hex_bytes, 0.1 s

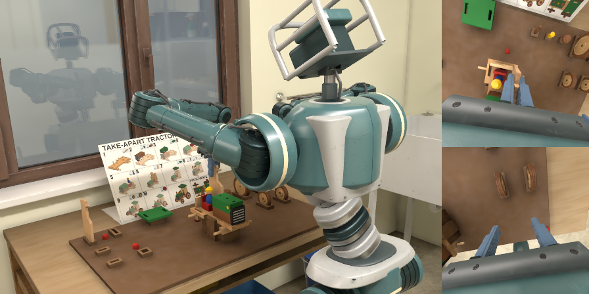R 199 476 1480, -1 100 0, 81 0 59, 62. L -45 445 1394, -14 97 19, 81 0 59, 7. Base. Camera 640, -1 25 97, 100 4 0

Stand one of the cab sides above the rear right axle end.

8008008008008008006EB7F87FF81B800800800FF6800800800
